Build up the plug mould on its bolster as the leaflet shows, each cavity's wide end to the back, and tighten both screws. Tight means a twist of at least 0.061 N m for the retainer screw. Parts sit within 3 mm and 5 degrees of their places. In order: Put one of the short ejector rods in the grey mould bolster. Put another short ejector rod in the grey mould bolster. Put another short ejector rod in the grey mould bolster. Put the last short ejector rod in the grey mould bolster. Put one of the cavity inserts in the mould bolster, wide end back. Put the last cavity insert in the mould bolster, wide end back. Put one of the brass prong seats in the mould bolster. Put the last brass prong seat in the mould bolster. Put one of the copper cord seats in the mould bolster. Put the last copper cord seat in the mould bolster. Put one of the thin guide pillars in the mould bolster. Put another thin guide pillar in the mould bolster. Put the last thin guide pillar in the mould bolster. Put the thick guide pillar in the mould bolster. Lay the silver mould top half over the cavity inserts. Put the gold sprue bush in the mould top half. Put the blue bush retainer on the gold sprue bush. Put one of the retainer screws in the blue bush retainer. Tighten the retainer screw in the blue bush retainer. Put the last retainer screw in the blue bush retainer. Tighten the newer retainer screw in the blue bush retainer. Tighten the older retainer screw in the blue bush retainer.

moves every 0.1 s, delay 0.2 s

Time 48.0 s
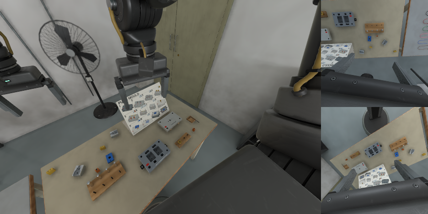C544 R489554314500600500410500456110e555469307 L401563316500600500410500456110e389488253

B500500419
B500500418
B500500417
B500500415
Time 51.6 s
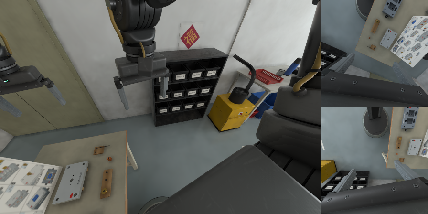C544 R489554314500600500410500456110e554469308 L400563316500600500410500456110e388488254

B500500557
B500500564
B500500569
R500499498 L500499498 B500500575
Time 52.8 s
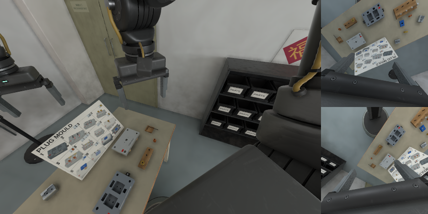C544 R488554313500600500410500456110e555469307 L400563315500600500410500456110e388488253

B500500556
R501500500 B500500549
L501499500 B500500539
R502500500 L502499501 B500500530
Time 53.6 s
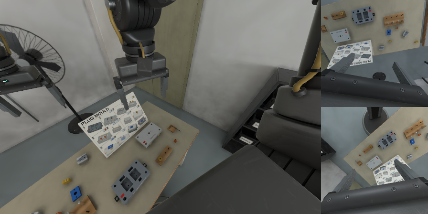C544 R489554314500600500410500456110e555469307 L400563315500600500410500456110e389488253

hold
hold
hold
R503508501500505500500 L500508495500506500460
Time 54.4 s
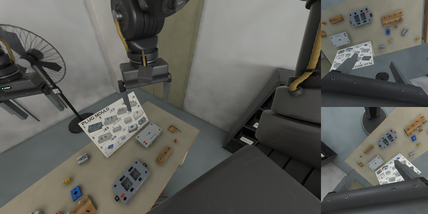C544 R492561315500600500404500471110e555472313 L401570312500600500404500473079e384491252

R523559514500538500500e500525532 L504558469500542500460
R524560513500539500500e498529534 L505559467500543500470
R524559513500539500500e500538540 L505557468500543499500
R524560513501539500500e501546543 L506557468499543499500e475540506
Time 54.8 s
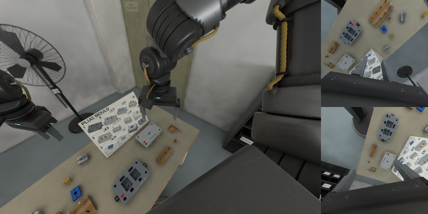C544 R501586321500600500403500526110e556483327 L403594299499600500405499533026e374499249

R524562514501540500500e505557546 L505559468499543500500
R524561515500540500500e510562542 L504559469500543500500e479548509
R524560514500539500500e515567537 L505558469500543500500e480553508
R525560513501539500500e520571530 L505558468500543500500e483555508
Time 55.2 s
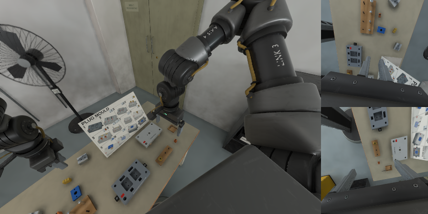C544 R511611326500600499433501574110e558506345 L405619286500600500442500582025e365517253

R524560513501539500500e524572523 L505558468501543500500e486559505
R524561514501540500500e528569516 L505559467500543500500e486564501
R524560514501539500500e528566508 L505559467500544500500e489566497
R521553513501534500500e528556502 L505558468500543500500e490567489
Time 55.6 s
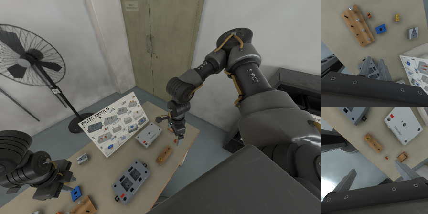C544 R521637332500600499483501599110e567535355 L407644272500600500501500600025e358542255

R517544510500529500500 L505557469500541500500
R512530507501520500500 L504552475501533500500
R507519504501512500500 L502546482501523500500
R503508502500506501500 L500533491500512500500
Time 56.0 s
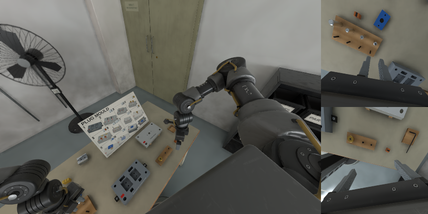C544 R529656336500600500525500597110e576553355 L408667260500600500555500584025e356567250

L500520497
L501509500501501500500
hold
R500500500
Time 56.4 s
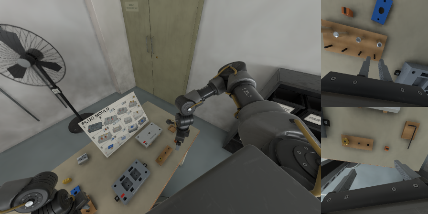C544 R530658337500600500530501595110e578555355 L409677258500600500564500577025e356576247

hold
L500500500
hold
hold
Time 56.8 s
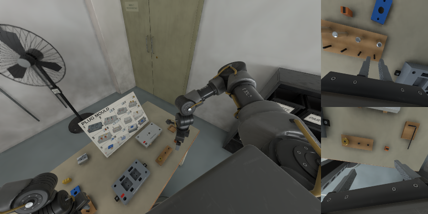C544 R530658337500600500530500595110e578555355 L409677258500600500564500577025e356576247

L501508500
L501515499
L500517499
L500514499500500500476
L500509500
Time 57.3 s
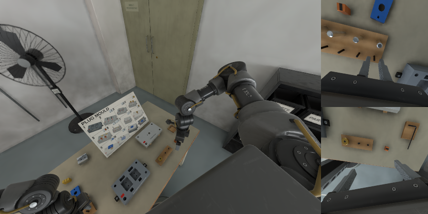C544 R530658337500600500530500595110e578555355 L409682258500600500564500577025e357580246

hold
hold
hold
hold
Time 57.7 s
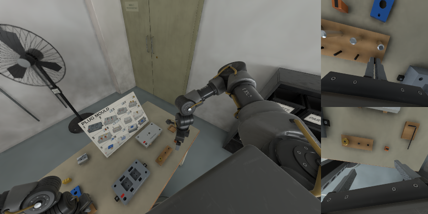C544 R530658337500600500530500595110e578555355 L409684257500600500564500577005e357581245

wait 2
L500492500
L501484501
L503476503e500482511
L509473507e504480520
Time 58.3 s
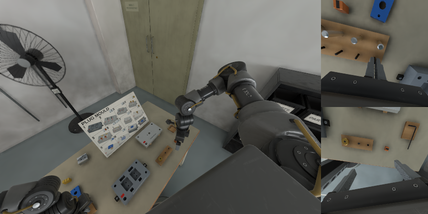C544 R530658337500600500530500595110e578555355 L409681258500600500564500577005e357579246

L521478517e516485536
L533487527
L543491537
L549492542
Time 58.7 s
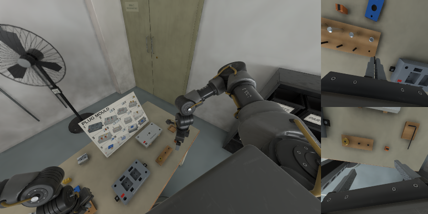C544 R530658337500600500530500595110e578555355 L417673264500600500564500577005e363574259

L553492544
L554493543e554494548
L552493543
L550493542
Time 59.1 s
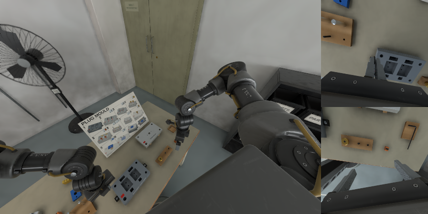C544 R530658337500600500530500595110e578555354 L438669282500600500564500577005e384572281

L543496536
L534501528
L521512518
L510522509
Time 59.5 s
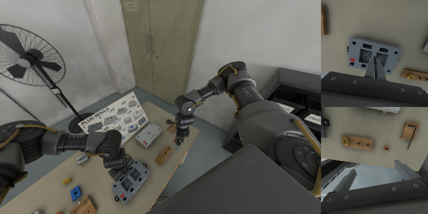C544 R530658337500600500530500595110e578555354 L456668296500600500564501577005e403572291

L504524503
L501518501
L500510500
hold
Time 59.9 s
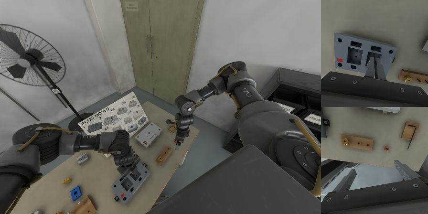C544 R530658337500600500530500595110e578555355 L460676299500600500564500577005e407578291

hold
hold
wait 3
L500501499
L499502498
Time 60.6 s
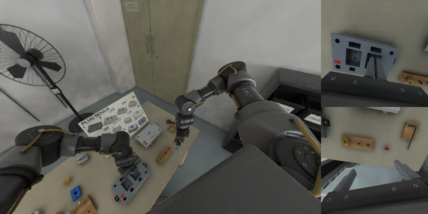C544 R530658337500600500530500595110e578555355 L460677299500600500564500577005e407579291

L499503498
L499503499
L500503500
L500504500
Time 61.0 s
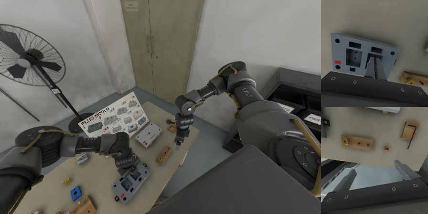C544 R530658337500600500530500595110e578555355 L459678299500600500564500577005e407580291

L500505500
L500505500
L499506499
L499505499
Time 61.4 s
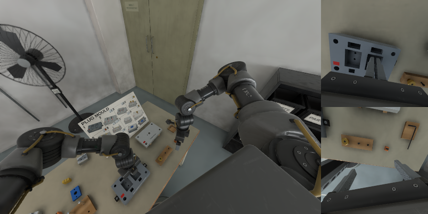C544 R530658337500600500530500595110e578555355 L459680299500600500564500577005e407581290

L499505499
L499506499
L499505499e502499501
Le502498501
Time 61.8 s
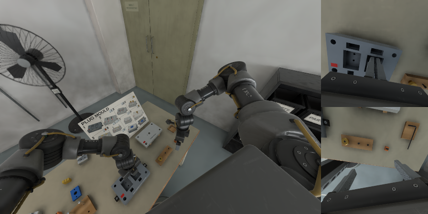C544 R530658337500600500530500595110e578555355 L459683299500600500564500577005e407583290

hold
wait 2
L499500499499500500510
hold
hold
